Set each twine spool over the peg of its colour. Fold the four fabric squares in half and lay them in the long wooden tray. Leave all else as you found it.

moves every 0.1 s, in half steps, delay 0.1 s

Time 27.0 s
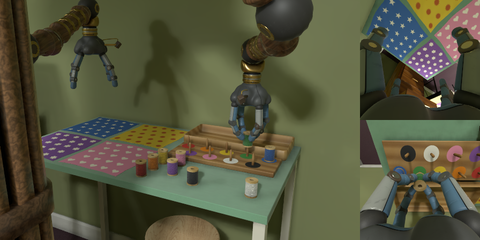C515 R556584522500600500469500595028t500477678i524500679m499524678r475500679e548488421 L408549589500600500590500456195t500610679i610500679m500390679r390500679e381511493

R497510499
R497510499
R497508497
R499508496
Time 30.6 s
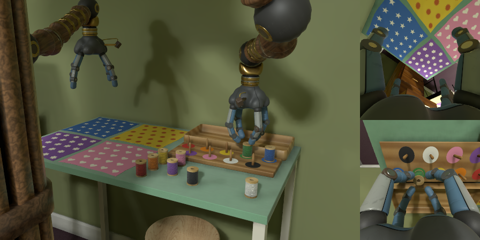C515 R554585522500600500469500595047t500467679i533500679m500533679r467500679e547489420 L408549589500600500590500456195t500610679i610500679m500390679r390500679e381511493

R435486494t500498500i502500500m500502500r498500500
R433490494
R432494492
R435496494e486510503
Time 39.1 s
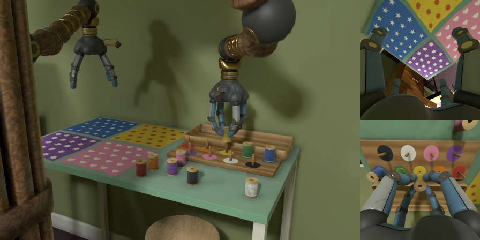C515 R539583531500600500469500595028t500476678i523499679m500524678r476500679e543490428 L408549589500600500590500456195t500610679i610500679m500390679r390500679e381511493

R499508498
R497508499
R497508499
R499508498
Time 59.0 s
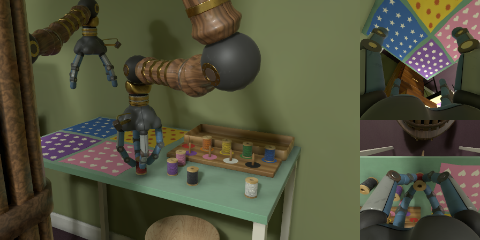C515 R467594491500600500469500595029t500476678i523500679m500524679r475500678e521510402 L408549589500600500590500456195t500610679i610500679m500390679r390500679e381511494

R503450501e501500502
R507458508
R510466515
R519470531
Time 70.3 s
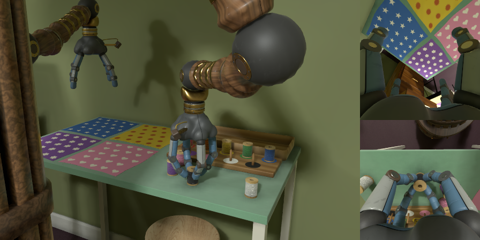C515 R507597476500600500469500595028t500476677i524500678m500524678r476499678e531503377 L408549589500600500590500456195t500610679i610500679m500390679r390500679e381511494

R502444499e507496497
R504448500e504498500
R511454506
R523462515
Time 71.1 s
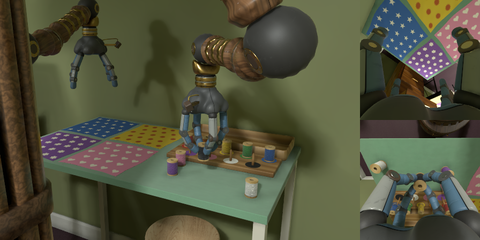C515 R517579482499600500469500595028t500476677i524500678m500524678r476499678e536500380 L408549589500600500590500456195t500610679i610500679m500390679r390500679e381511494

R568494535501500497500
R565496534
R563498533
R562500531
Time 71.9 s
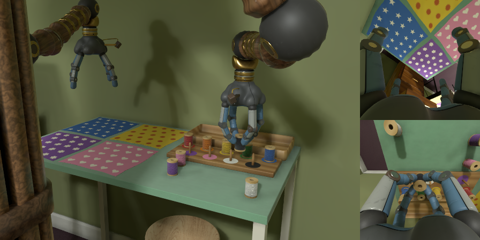C515 R547578497500600499468500595028t500476677i524500678m500524678r476499678e545495394 L408549589500600500590500456195t500610679i610500679m500390679r390500679e381511494

R541510522
R535512518
R521508509
hold
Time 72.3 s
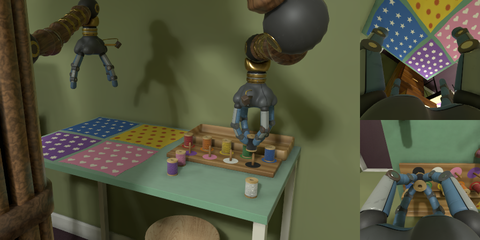C515 R556581503500600499468500595028t500476677i524500678m500524678r476499678e547492400 L408549589500600500590500456195t500610679i610500679m500390679r390500679e381511494

R497498497501500497500
hold
hold
Rt500509496i484501492m498485493r516502492
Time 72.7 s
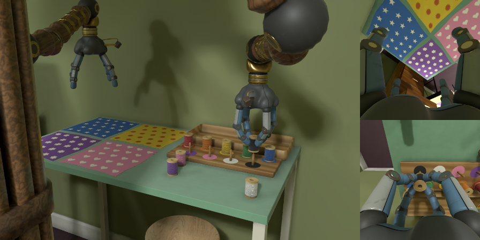C515 R557581503501600500468500595028t500476677i524500678m500524678r476499678e547492400 L408549589500600500590500456195t500610679i610500679m500390679r390500679e381511493

hold
R497498499
R496498500
hold
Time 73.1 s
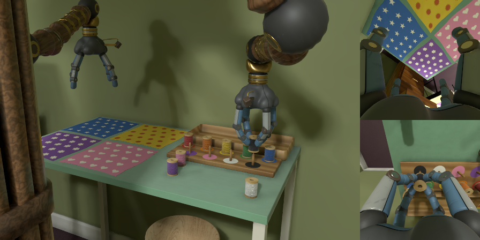C515 R557581503501600500468500595028t500477677i524500678m500524678r476499678e547492400 L408549589500600500590500456195t500610679i610500679m500390679r390500679e381511494

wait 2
R499500498
R501504497
R501508497
R499508498
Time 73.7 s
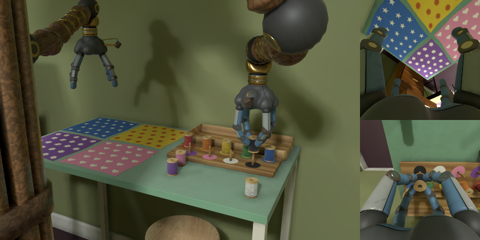C515 R557582503501600500468500595028t500477677i524500678m500524678r476499678e547493400 L408549589500600500590500456195t500610679i610500679m500390679r390500679e381511494

R497508499
R497508499t500508496i484500492m499484492
R497508499
R497510499
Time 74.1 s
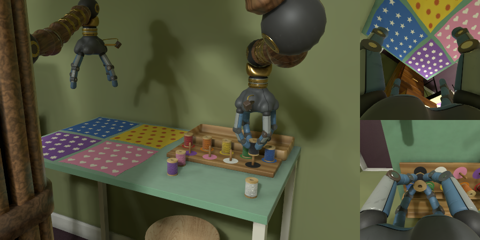C515 R557585503501600500468500595028t500476677i524500678m500524678r476499678e546493401 L408549589500600500590500456195t500610679i610500679m500390679r390500679e381511494

R497510499
R497508499
R497508499
R497510499
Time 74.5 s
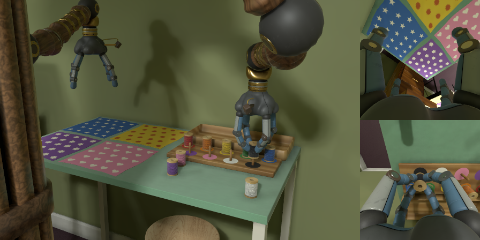C515 R558587503501600500468500595028t500476677i524500678m500524678r476499678e546494401 L408549589500600500590500456195t500610679i610500679m500390679r390500679e381511494

R497510499
R497508499
R497508499
R499510498
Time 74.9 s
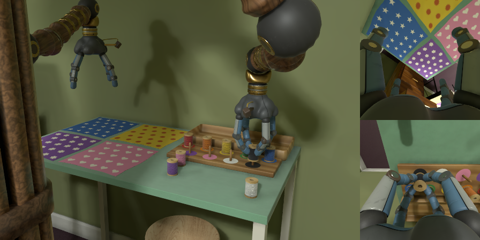C515 R557589503501600500468500595028t500476677i524500678m500524678r476499678e545494402 L408549589500600500590500456195t500610679i610500679m500390679r390500679e381511494

R499510498
R499508498
R497508499
R497508499
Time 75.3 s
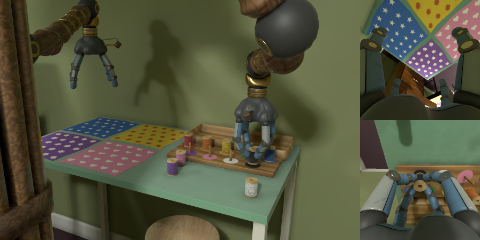C515 R557592503501600500468500595028t500476677i524500678m500524678r476499678e544495402 L408549589500600500590500456195t500610679i610500679m500390679r390500679e381511494

R497506499
R499502498
Rm499484491r517503491
hold
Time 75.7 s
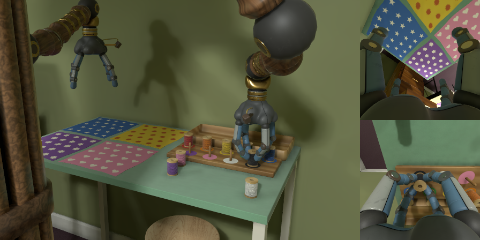C515 R557594503501600500468500595028t500476677i524500678m500524678r476499678e544495403 L408549589500600500590500456195t500610679i610500679m500390679r390500679e381511494

R497498499
Rt500505498i489500495m499489495r511502495
Rt500501499i497500499m500497499r503500499
Rt500499500i501500500m500501500r499500500
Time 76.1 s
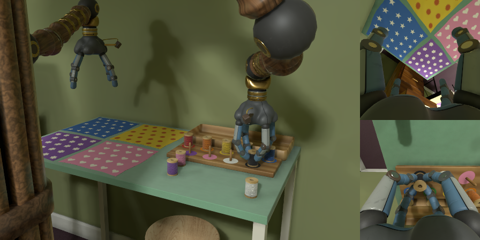C515 R557594503501600500468500595028t500476678i524500678m500524678r476500678e544495403 L408549589500600500590500456195t500610679i610500679m500390679r390500679e381511494

Rt500499500i501500500m500501500r499500500
Rt500498500i502500500m500502500r498500500
Rt500497500i502500500m500502500r498500500
Rt500494500i506500500m500505500r494500500
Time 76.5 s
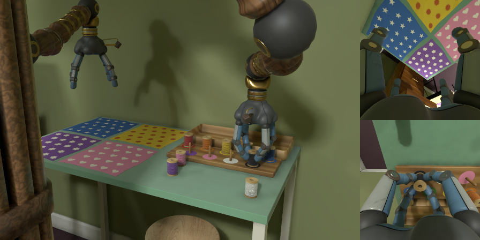C515 R557594503501600500468500595033t500474678i527500678m500527678r473499679e544495403 L408549589500600500590500456195t500610679i610500679m500390679r390500679e381511494

Rm500505500
Rt500496501
Rr498501500
hold
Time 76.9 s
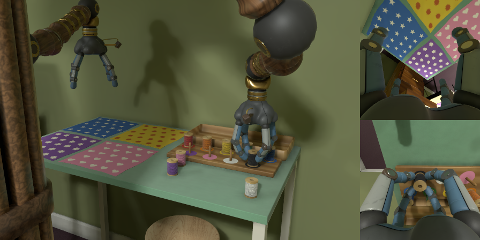C515 R557594503501600500468500595044t500468679i532500678m500532678r468499679e544495403 L408549589500600500590500456195t500610679i610500679m500390679r390500679e381511494

Rt500499500m500501500
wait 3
R499480496
R499462496
R499458496
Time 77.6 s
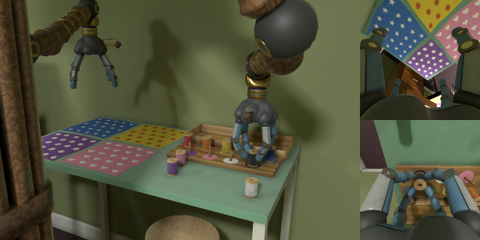C515 R557590503501600500468500595046t500467679i532500679m500532678r468500679e545495401 L408549589500600500590500456195t500610679i610500679m500390679r390500679e381511494

R496464491t500498500i503500500m500502500r497500500e512490493
R490470474e508494477
R487476456t500497500i503500500m500503500r497500500e499500460
R485484446501502502500e493504451
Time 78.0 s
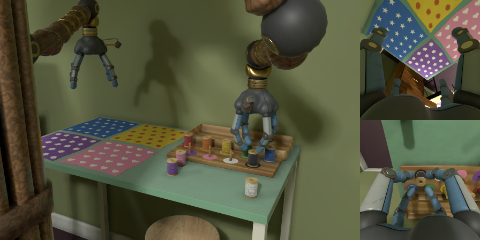C515 R556583498501600500468500595049t500465679i535500679m500534678r465500679e546494394 L408549589500600500590500456195t500610679i610500679m500390679r390500679e381511494

R483490440
R482496438
R482498438
R484500438
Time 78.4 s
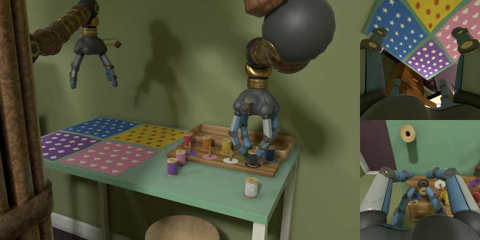C515 R553582486500600501469499595052t500464679i535500679m500536678r465500679e543495384 L408549589500600500590500456195t500610679i610500679m500390679r390500679e381511493

R484500438
R483502440
R483504442
R484506444
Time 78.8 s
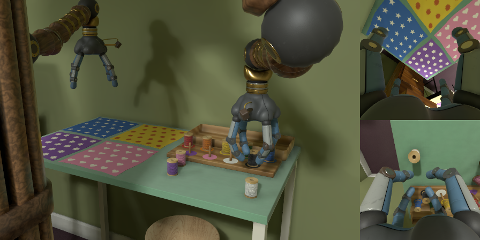C515 R550583473501600501469499595052t500464679i535500679m500536678r465500679e540495370 L408549589500600500590500456195t500610679i610500679m500390679r390500679e381511494

R485510446e510478461
R486522449e536460473
R489532457e543456485
R493536473499500503500e525476499
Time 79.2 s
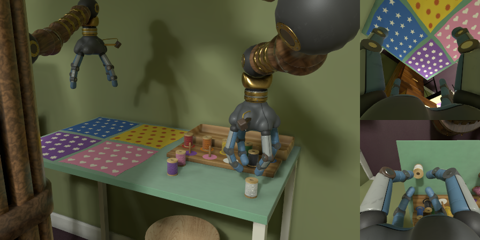C515 R547587461501600501469500595052t500464679i535500679m500536678r465500679e542490361 L408549589500600500590500456195t500610679i610500679m500390679r390500679e381511494

R495536487
R494536496
R496534500
R497520499
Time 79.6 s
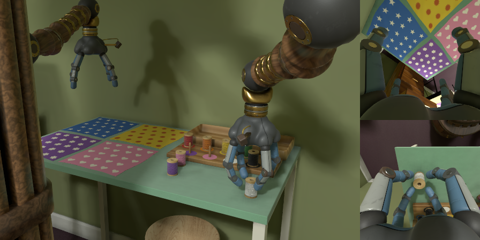C515 R547596458499600500469500595052t500464679i535500679m500536678r465500679e544488360 L408549589500600500590500456195t500610679i610500679m500390679r390500679e381511494

hold
hold
hold
Rt500502500i498500500m500498500r502500500
Rt500508500i492500500m500493500r508500500
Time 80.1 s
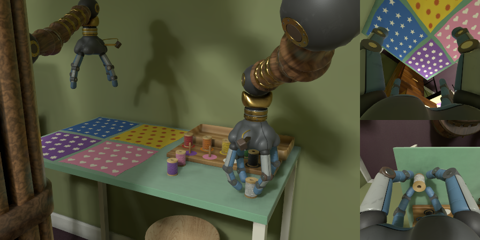C515 R547597458499600500469500595052t500464679i535500679m500536678r465500679e544489361 L408549589500600500590500456195t500610679i610500679m500390679r390500679e381511494

Rt500511500i489500500m500489500r512500500
Rt500512500i488500500m500489500r512500500
Ri493500500m500492500r504500500
Rt500502499i496500498m500496498r505500498
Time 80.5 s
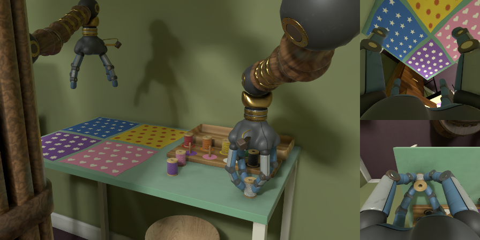C515 R547597458499600500469500595031t500475679i526500679m500526679r474500680e544489361 L408549589500600500590500456195t500610679i610500679m500390679r390500679e381511494

Rt500505496i490500494m500490494r511500493
Rt500508494i486500491m500487491r516500491
Rt500506496i490500494m500491495r511500494
hold
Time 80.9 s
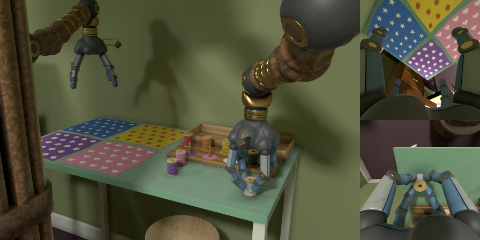C515 R547597458499600500469500595029t500476677i524500678m500524677r476500678e544489361 L408549589500600500590500456195t500610679i610500679m500390679r390500679e381511494

hold
R497476499i490500495
R498454501t500506497r511500494
R498446501i489500495m499490495
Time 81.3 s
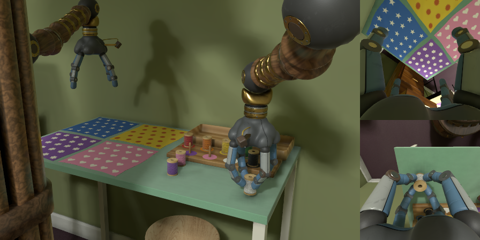C515 R547594458500600500469500595029t500476677i524500677m500525677r476500678e544488360 L408549589500600500590500456195t500610679i610500679m500390679r390500679e381511494

R495448504t500507496i487500494m499489494r513501493
R496454512t500509496i486500493m499487494r515501493
R495460526i485500493
R493466548m499487494
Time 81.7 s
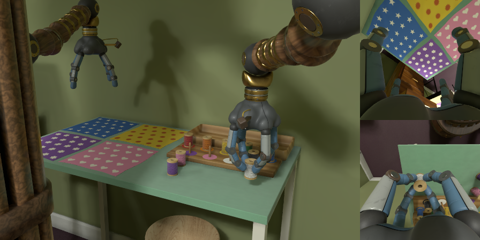C515 R546583461500600500469500595028t500476677i524500677m500524677r476500678e547485359 L408549589500600500590500456195t500610679i610500679m500390679r390500679e381511494

R489470565
R488478574
R490486577
R489494575
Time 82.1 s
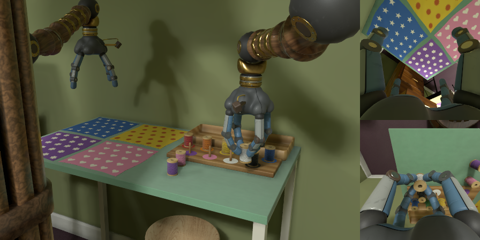C515 R545578477499600500469500595028t500476677i524500678m500525677r476500678e550488375 L408549589500600500590500456195t500610679i610500679m500390679r390500679e381511494

R488498572
R488498567501500497500
R488498567
R490498566
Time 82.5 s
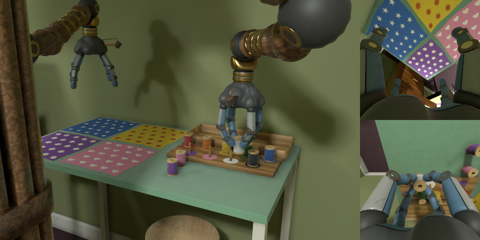C515 R543578491500600499469501595028t500476677i524500678m500525677r476500678e550490387 L408549589500600500590500456195t500610679i610500679m500390679r390500679e381511494

R490500562
R492504557
R492506550502498499500
R492510544
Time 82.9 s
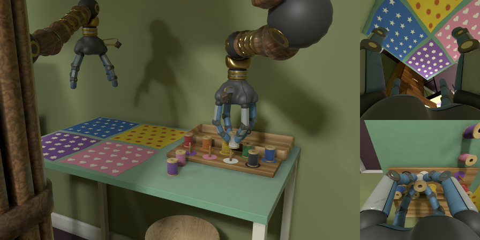C515 R541579505500600499469501595028t500476677i524500678m500525677r476500678e550490401 L408549589500600500590500456195t500610679i610500679m500390679r390500679e381511493

R493514537
R497508520
R498500505
hold
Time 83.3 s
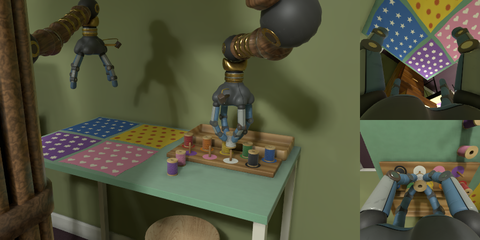C515 R540581512500600499468501595028t500476677i524500678m500525677r476500678e548490410 L408549589500600500590500456195t500610679i610500679m500390679r390500679e381511493

hold
hold
hold
R499502498
R501506497
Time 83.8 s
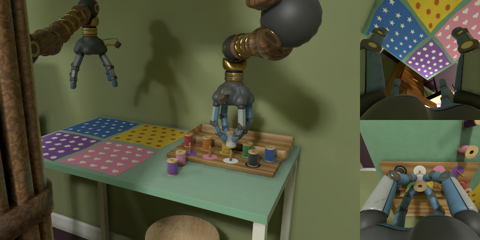C515 R540581512500600500468500595028t500476677i524500678m500525677r476500678e548490409 L408549589500600500590500456195t500610679i610500679m500390679r390500679e381511493

R501508497
R499508498
R497508499
R497510499
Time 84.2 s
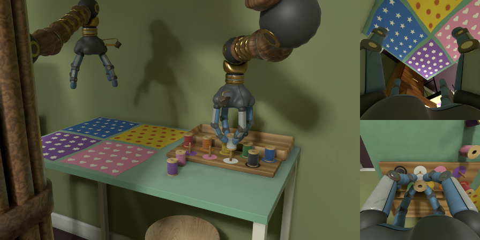C515 R541583512500600500469500595028t500476677i524500678m500525677r476500678e547491409 L408549589500600500590500456195t500610679i610500679m500390679r390500679e381511493

R497510499
R497510499
R497508499
R497508497502502499500
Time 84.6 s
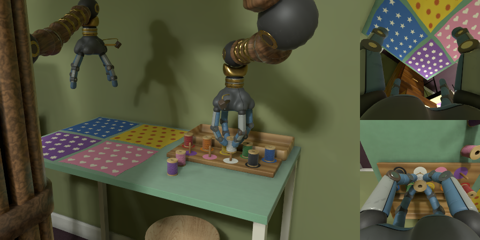C515 R541586512500600500469500595028t500476677i524500678m500525677r476500678e547492410 L408549589500600500590500456195t500610679i610500679m500390679r390500679e381511493

R497510497
R499510498500500500500
R499508498
R499508498
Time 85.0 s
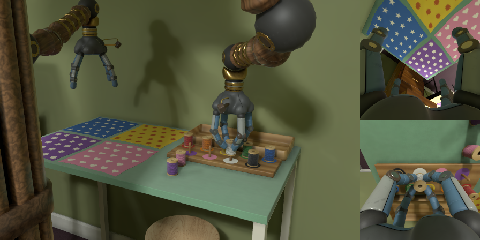C515 R541588512500600500469500595028t500476677i524500678m500525677r476500678e546493410 L408549589500600500590500456195t500610679i610500679m500390679r390500679e381511493

R497510499
R497508499
R499508498t500509495i486499493m498487494r515501492
R499510498
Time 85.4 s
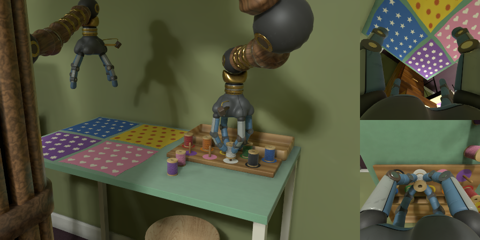C515 R540591512500600500469500595028t500476677i524500678m500525677r476500678e545493410 L408549589500600500590500456195t500610679i610500679m500390679r390500679e381511493

R497510499
R497508499
R499508498
hold
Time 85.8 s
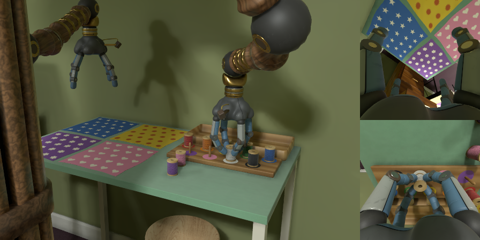C515 R540593512500600500469500595028t500477677i524500678m500525677r476500678e544494411 L408549589500600500590500456195t500610679i610500679m500390679r390500679e381511493

hold
R497500499t500507497i489499495m498489495r512500494
Rt500503499i496500498m499496498r505500498
Rt500499500i501500500m500501500r499500500
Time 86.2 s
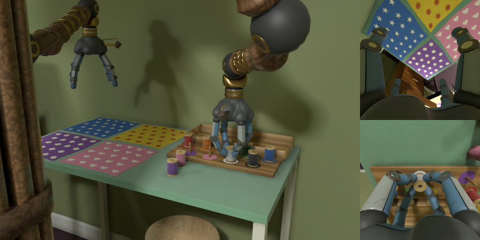C515 R541594512500600500469500595028t500477677i524500677m500525677r476500678e544494411 L408549589500600500590500456195t500610679i610500679m500390679r390500679e381511493

Rt500499500
Rt500498500i502500500m500502500r498500500
Rt500498500i502500500m500502500
Rt500496500i504500500m500504500r496500500
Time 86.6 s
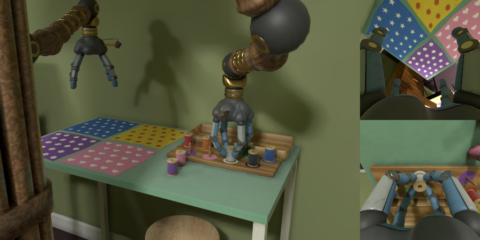C515 R540594512500600500469500595032t500475678i526500678m500527678r474500678e544494411 L408549589500600500590500456195t500610679i610500679m500390679r390500679e381511493

hold
Rt500497500i504500500r496500500
Rt500497501i503500501m500502501
Rt500497501i503500501m500502501r498500500
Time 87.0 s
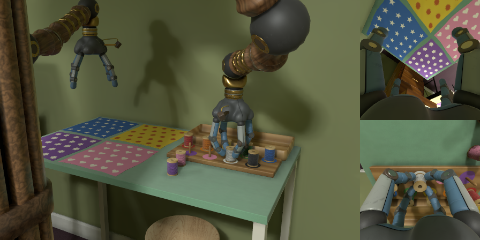C515 R540594512500600500469500595040t500470678i530500678m500530678r469500678e544494411 L408549589500600500590500456195t500610679i610500679m500390679r390500679e381511493

Rm500502501
Rr499500500
Rt500499500
Rm500501500
R499496498
R499482498e510490504
R497466499
R496462500
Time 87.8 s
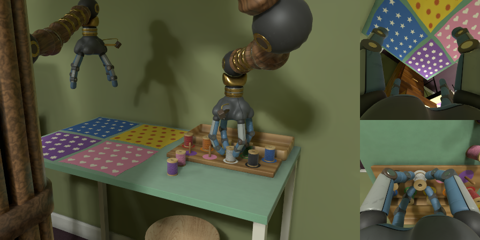C515 R540590512500600500469500595045t500467679i532500679m500533679r468500678e546493410 L408549589500600500590500456195t500610679i610500679m500390679r390500679e381511493

R493464498t500498500i502500500m500502500r497500500
R478468498
R462472498t500497500i503500500m500503500
R448480499r498500500
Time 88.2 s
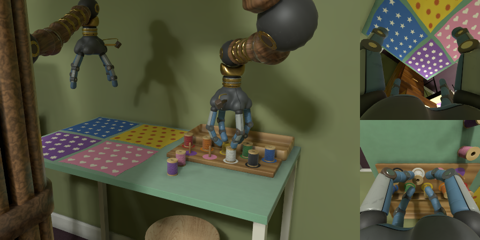C515 R537584512500600501469500595049t500466679i534500679m500534679r466500678e546492409 L408549589500600500590500456195t500610679i610500679m500390679r390500679e381511493

R442486499
R440494500
R440498500e487508516
R437500499
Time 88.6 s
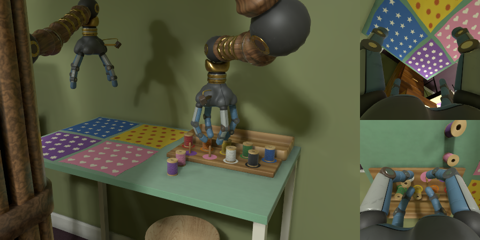C515 R523582512500600500469500595052t500464679i535500679m500536679r464500678e543495410 L408549589500600500590500456195t500610679i610500679m500390679r390500679e381511493

R437500499
R439502498
R444504499
R444506499
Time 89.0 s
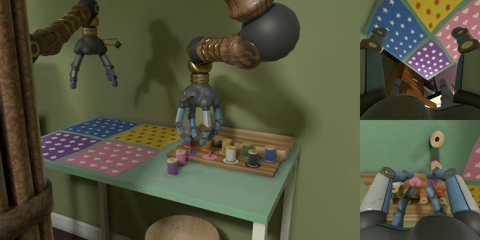C515 R512583512500600500469500595052t500464679i535500679m500536679r464500678e540497412 L408549589500600500590500456195t500610679i610500679m500390679r390500679e381511493

R448512499
R454524499
R459534499
R474536500
